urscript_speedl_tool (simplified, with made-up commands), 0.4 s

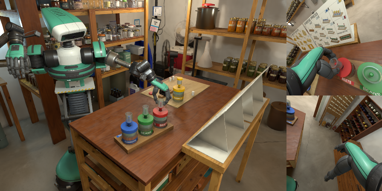R -605 328 920, 0 100 0, 31 0 -95, 96, tips 15 -12 123, 21 106 124, 4 106 125, -13 107 122, -28 104 102. L 100 507 928, 0 100 -1, -98 0 19, 26, tips 16 -26 124, 25 -68 125, 6 -66 125, -10 -43 56, -22 -42 51. Base. Camera 686, 0 45 89, 100 0 0

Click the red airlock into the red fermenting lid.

right: speedl(in_tool([0.000, 0.000, 0.000, 0.00, 0.00, 0.00]), a=5)
right: rq_move(0)
right: set_thumb([0.000, 0.000, 0.000])
right: set_index([0.000, 0.000, 0.000])
right: set_middle([0.000, 0.000, 0.000])
right: set_ring([0.000, 0.000, 0.000])
right: set_little([0.000, 0.000, 0.000])
left: speedl(in_tool([-0.006, -0.008, -0.001, 0.00, 0.00, 0.00]), a=5)
left: rq_move(226)
left: set_thumb([0.000, 0.000, 0.000])
left: set_index([0.000, 0.000, 0.000])
left: set_middle([0.000, 0.000, 0.000])
left: set_ring([0.000, 0.000, 0.000])
left: set_little([0.000, 0.000, 0.000])
set_base([0.000, 0.000, 0.000])
